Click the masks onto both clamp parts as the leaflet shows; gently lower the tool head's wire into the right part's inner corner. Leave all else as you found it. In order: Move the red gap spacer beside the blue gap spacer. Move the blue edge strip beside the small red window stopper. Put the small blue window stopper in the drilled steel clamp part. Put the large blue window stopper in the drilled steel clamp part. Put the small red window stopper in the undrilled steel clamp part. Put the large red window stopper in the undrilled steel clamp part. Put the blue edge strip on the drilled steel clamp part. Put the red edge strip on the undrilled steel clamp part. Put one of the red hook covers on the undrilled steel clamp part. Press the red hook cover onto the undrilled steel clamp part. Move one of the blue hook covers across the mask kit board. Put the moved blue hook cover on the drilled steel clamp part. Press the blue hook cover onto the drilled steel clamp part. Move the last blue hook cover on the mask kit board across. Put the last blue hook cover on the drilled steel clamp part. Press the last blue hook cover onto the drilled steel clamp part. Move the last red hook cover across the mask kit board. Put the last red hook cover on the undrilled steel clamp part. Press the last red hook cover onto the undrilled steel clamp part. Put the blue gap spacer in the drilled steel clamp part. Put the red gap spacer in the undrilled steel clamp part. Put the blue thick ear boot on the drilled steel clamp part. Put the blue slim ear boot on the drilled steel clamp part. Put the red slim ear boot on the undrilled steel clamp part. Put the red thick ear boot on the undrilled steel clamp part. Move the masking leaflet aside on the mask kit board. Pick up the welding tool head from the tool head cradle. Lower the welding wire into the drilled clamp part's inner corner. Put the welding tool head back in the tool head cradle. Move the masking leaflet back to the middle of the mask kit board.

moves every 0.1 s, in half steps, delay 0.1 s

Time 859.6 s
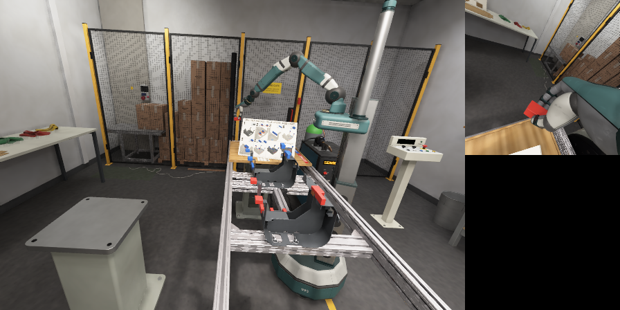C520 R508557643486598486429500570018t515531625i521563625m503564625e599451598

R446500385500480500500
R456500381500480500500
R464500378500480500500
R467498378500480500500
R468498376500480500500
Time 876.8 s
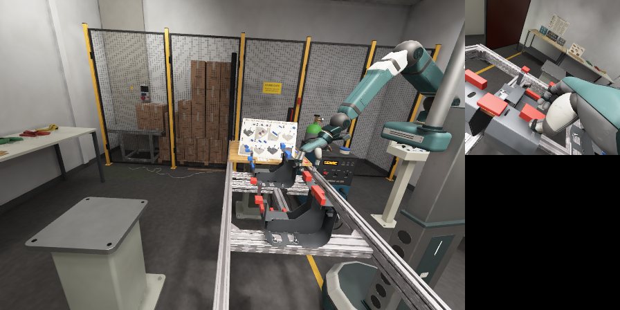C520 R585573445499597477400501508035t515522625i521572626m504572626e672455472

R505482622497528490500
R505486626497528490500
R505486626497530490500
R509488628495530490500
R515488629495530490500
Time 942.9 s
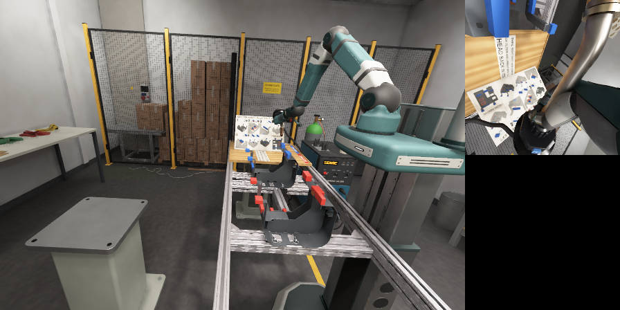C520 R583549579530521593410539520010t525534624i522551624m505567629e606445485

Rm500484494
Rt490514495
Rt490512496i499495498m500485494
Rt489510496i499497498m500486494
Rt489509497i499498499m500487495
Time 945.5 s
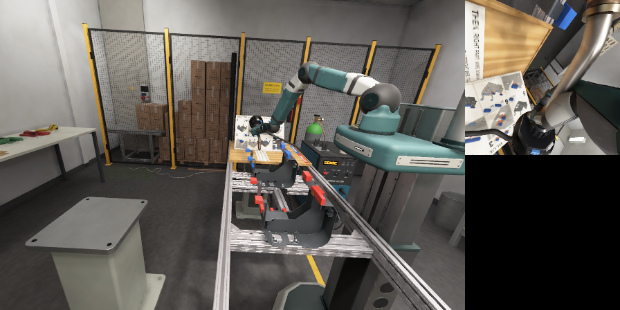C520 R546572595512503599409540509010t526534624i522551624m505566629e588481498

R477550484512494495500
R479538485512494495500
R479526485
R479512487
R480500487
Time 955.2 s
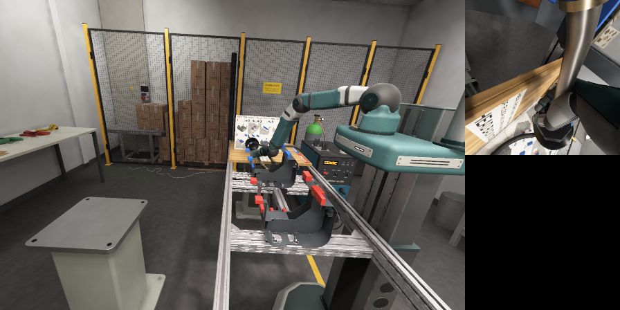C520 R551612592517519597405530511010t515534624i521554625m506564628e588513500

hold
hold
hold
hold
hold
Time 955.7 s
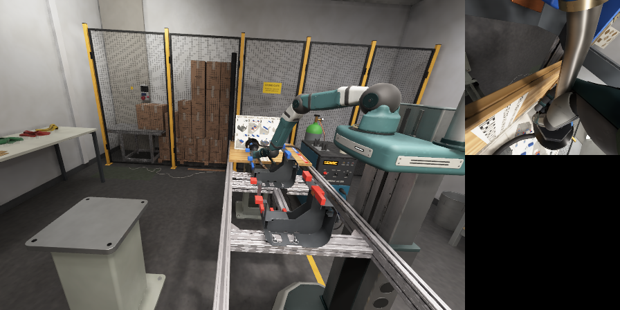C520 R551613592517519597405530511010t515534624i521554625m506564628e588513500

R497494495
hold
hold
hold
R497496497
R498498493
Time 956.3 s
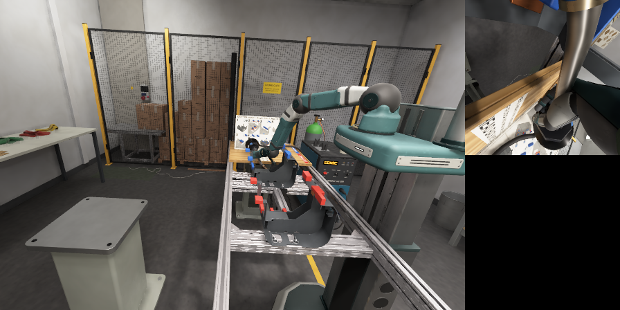C520 R551613592517519597405530511010t515534624i521554625m506564628e588513500

R498500491
R498500491501500502500
R498500491
R498498493
R498498493501500504500
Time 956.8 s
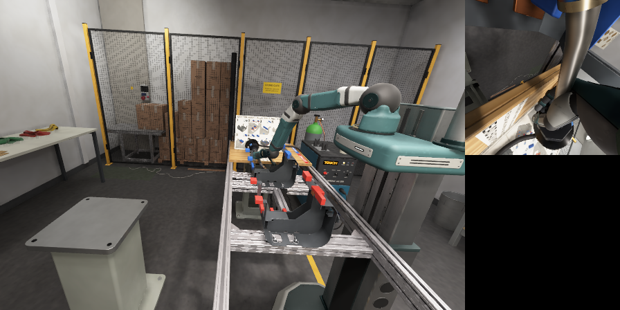C520 R551614590517519597405531510010t515534624i521554625m506564628e588514500

R498496493
R498496491
R500498492
R501494496506498499500
hold
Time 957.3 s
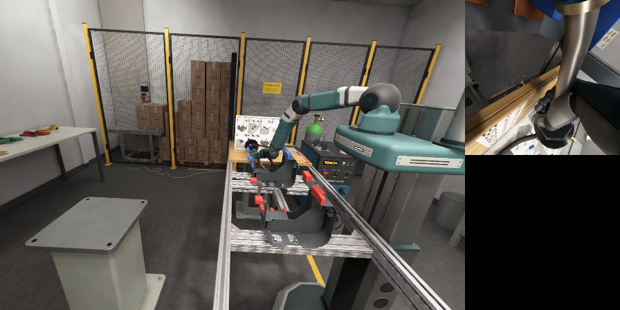C520 R551615590517519597405531510010t515534624i521554625m506564628e588515500

hold
hold
hold
hold
hold
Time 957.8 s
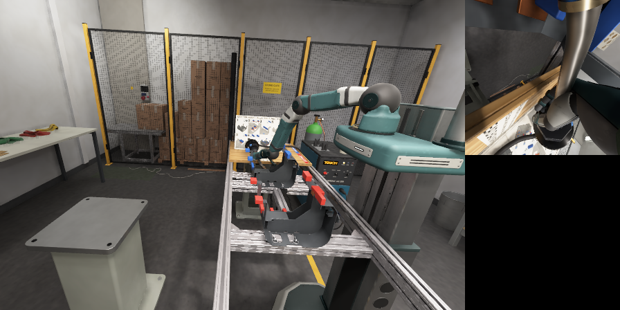C520 R551615590517518597406531510010t515534624i521554625m506564628e588515500

hold
R498494493
R498494493501500504500
R498494491
hold
R500494490
hold
R501494496506498501500
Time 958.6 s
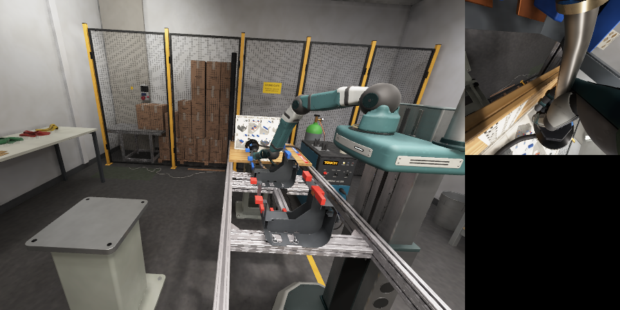C520 R551615590517518597405531511010t515534624i521554625m505564628e588514500

R499494496504500501500
R497494495501500502500
hold
hold
R499492496
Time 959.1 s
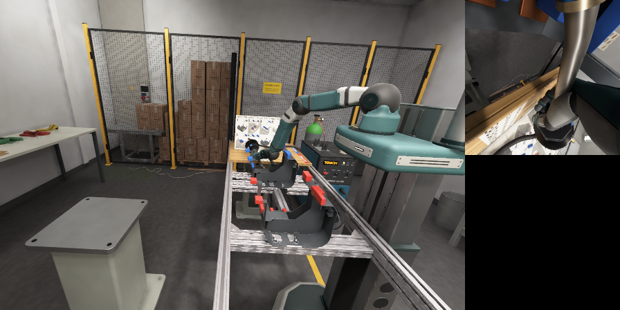C520 R551615590516517597406531510010t515534624i521554625m505564628e588515500

hold
R497492497501500504500
R495490497
R497490497504500507500
R499492498506500508500
R501492496506502508500
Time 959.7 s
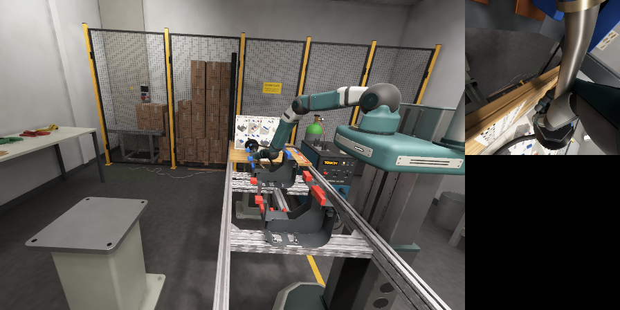C520 R550614590516517597405529511010t515534624i521554625m506564628e588515499

R501492494506502510500
R501492494506502510500
R501494494506500508500
R502494492506500508500
R504494493506500508500
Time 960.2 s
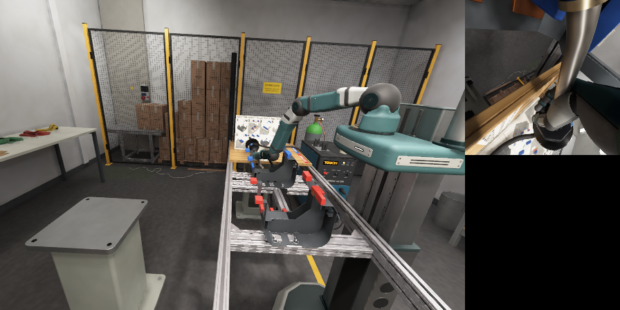C520 R550614590516515598404525512010t515534624i521554625m506564628e588516499

R504494493504500507500
R502496490505500505500
R502496490505500505500
R504496491505500505500
R503494497505500503500
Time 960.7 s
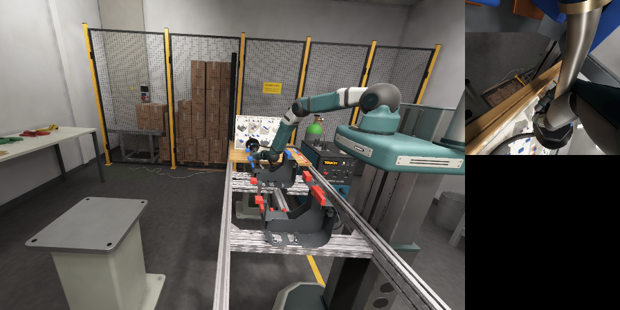C520 R551614589516514598403522513011t514534624i521554625m506565628e588517499

R503496497504500501500
hold
hold
hold
R505494497
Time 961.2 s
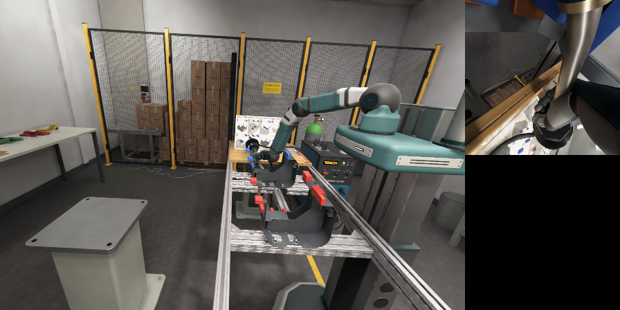C520 R550614589516513598403522513011t514534624i521554625m506565628e588517499

hold
hold
hold
hold
hold
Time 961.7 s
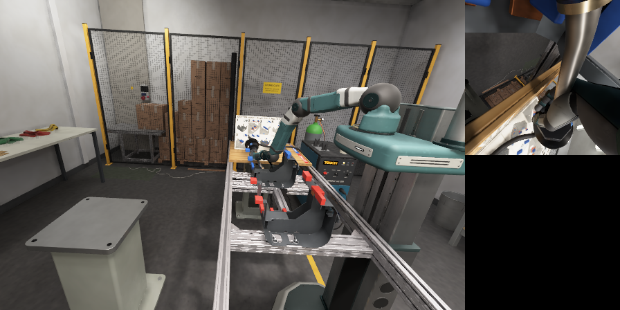C520 R549613589516513598403522512011t514533624i521554625m506565628e588517499

Rt501502500i500499500
hold
hold
hold
hold
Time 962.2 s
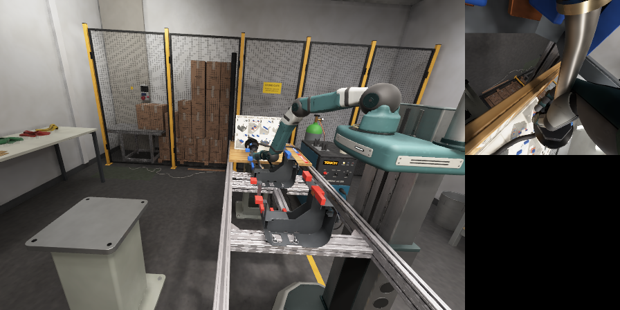C520 R549613589515514598403522512011t514533624i521553625m506565628e587517499

Rt501501500i500501500
hold
hold
hold
R521494505502504507500
R526488510503506505500
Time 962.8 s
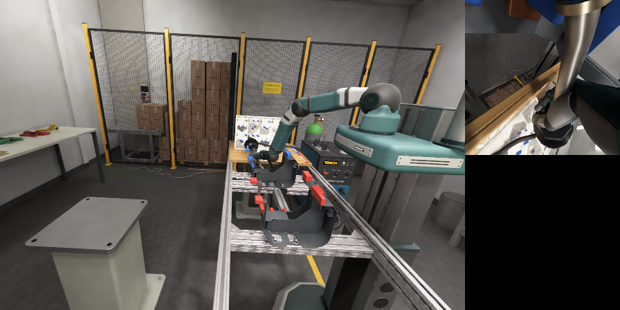C520 R549613589515514598403522512012t514533625i521554625m506565628e587517499

R529480517
R528472521504504499500
R522466520503502497500
R512462519499502494500
R499456522494502499500
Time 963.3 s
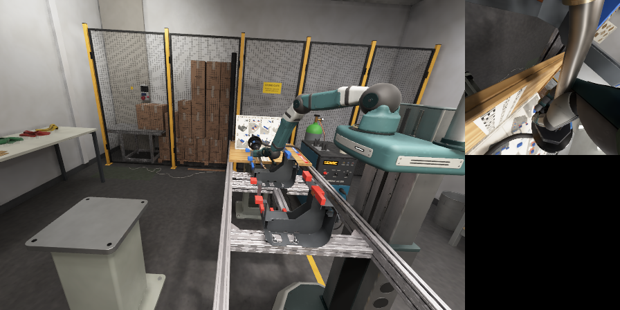C520 R553609593518513597404525514010t515534624i521554625m506563628e589513500

R489452522489502503500
R487444513491502510500
R489436503494504515500
R490424498495506519500
R489412495494506523500i500499500m498493497
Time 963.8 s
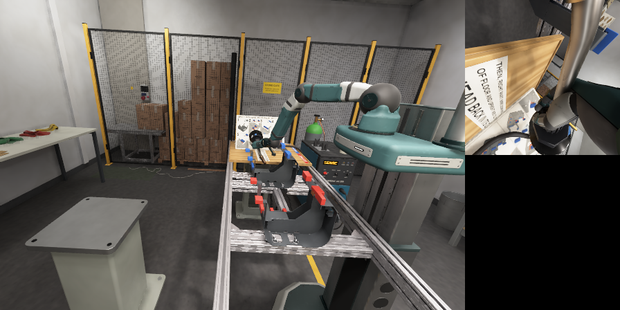C520 R552596597520524595403521515009t515534624i521554625m506563628e589500501

R489412493495506521500
R491420494496504517500m499492497
R493432494499502514500
R495446495500502508500
R499466498
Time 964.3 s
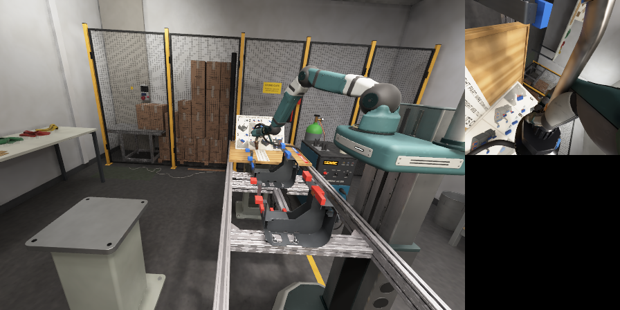C520 R550576596520535591402506519016t526527626i521554626m504563628e590480498

R499482498
hold
hold
R499494496
hold
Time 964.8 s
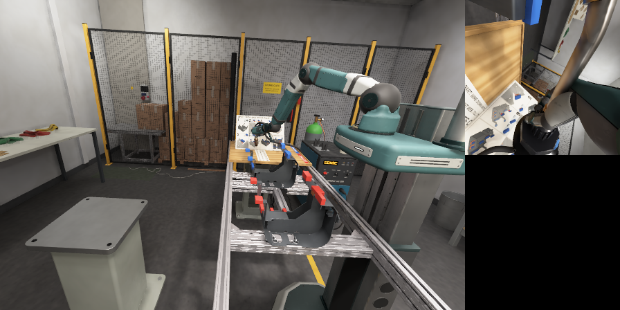C520 R549575596520536591402505520017t527526626i521554626m504562628e590479498

hold
hold
hold
hold
hold
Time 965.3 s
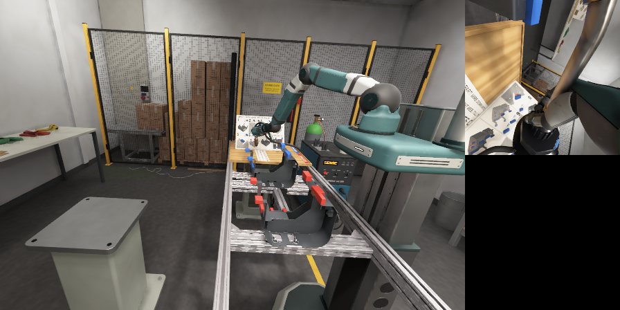C520 R550575596520536591402505520017t527526626i521554626m504562628e590479498

hold
hold
R499498496510496492500
R499504496516492483500
R499512496518490476500
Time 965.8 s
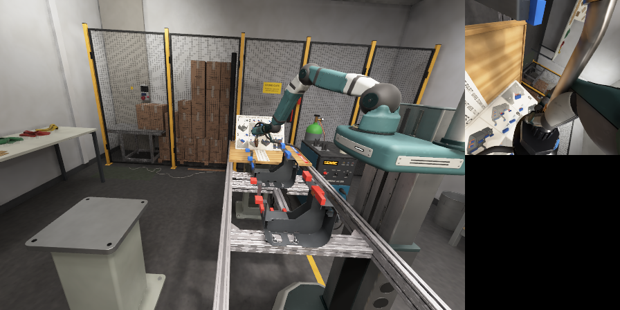C520 R550576596520531593402510518017t528526626i521554626m504562628e590480498

R497518495519488474500
R498524493521488474500
R498528493520490476500
R498534493517490479500
R498536493516492483500
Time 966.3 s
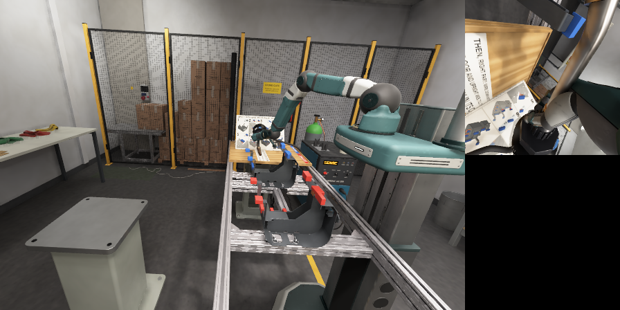C520 R550584596517515597405529513018t528526626i521554626m504562628e589489500

R496536493513494487500
R494532492511494490500
R494524492
R494516492
R494506492
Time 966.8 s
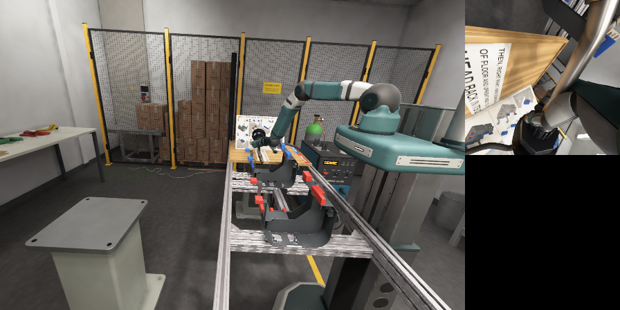C520 R551593596516510598407534512018t528526626i521555626m504563628e589497501

hold
hold
hold
hold
hold
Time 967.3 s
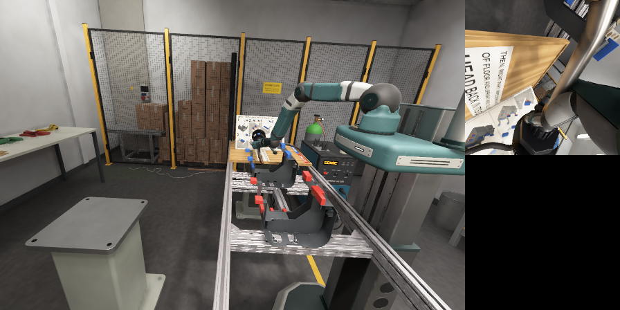C520 R551594596516510598407534512018t528526626i521555626m504563628e589499501

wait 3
R493500494507496496500
R492508492509494490500
R493516488511492488500
R493518486513492487500
R493520486513492487500
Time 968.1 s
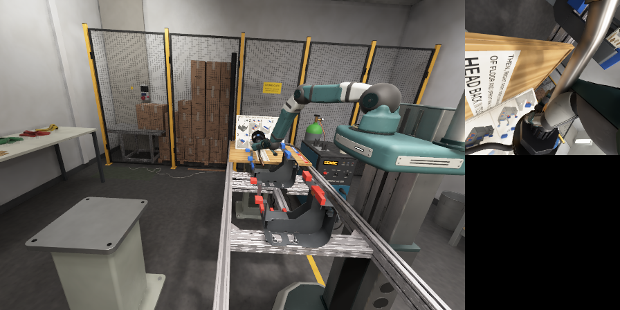C520 R551598595514505599409541511018t528526626i521555626m504563628e589503501

R493520486513492487500
R493520486512492486500
R491520486509494488500
R491520487506494491500
R493522488506494493500
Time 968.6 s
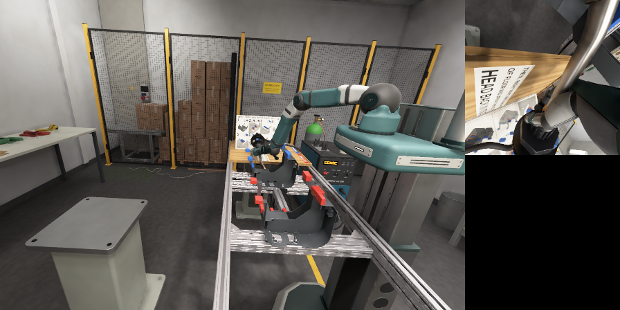C520 R552604594511499599413549510018t528526626i521555626m504563628e589509501

R490514489
R488506489
R488498491504496499500
hold
hold
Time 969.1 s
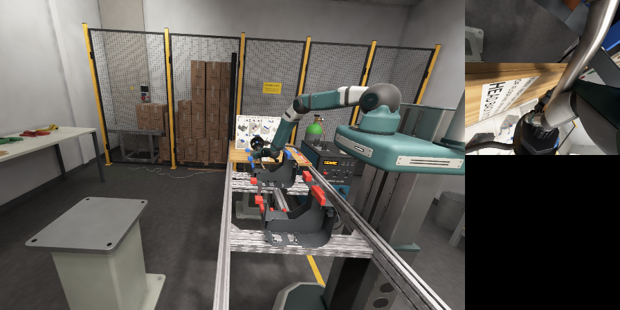C520 R553608593510498599414551510018t527526626i521555626m504564628e589513500

hold
R486494488
R485496486
R483498486506496499500
R483498486
R485498486506496499500
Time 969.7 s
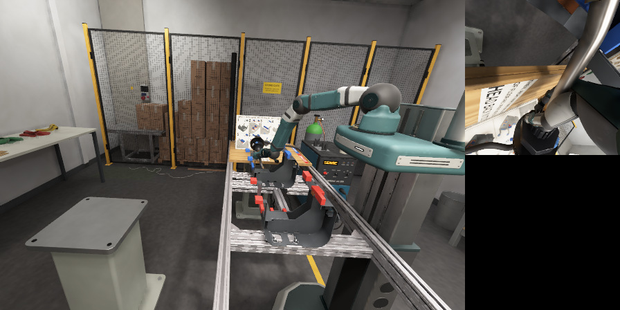C520 R552609592510498599414551510018t527526626i521555626m504564628e589514500

R485496486
R485496486
R484494488506496499500
R484496488
R484496488
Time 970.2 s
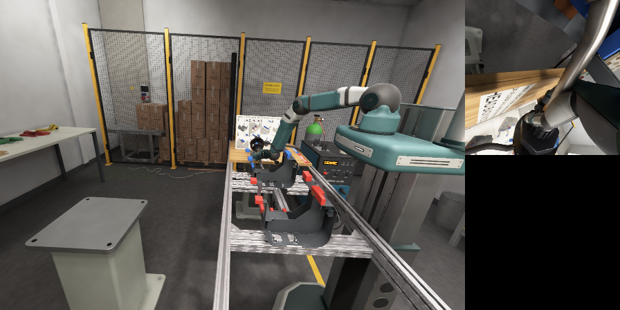C520 R552610591509497600414550510018t527526626i521555626m504564628e588515500

hold
R484494488
hold
hold
R500494498506500501500
